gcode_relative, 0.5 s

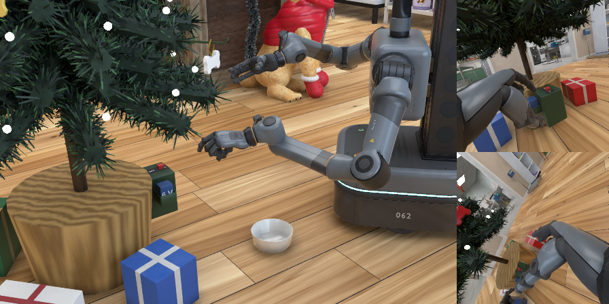R 573 -45 492, 40 91 -14, 86 -42 -29, 96, tips 17 -13 122, 29 106 124, 6 107 125, -18 107 121. L 629 281 305, 64 -9 -76, -68 -53 -51, 38, tips 16 -9 124, 27 -83 125, 6 -44 75, -13 -40 67. Camera 201 1793 1030, 21 -88 -42, -97 -22 -4

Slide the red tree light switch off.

T1 G91 G1 X0.0 Y0.2 Z0.0
T2 G91 G1 X94.6 Y6.5 Z6.4 A-0.3 B-0.2 C0.0 S37.3
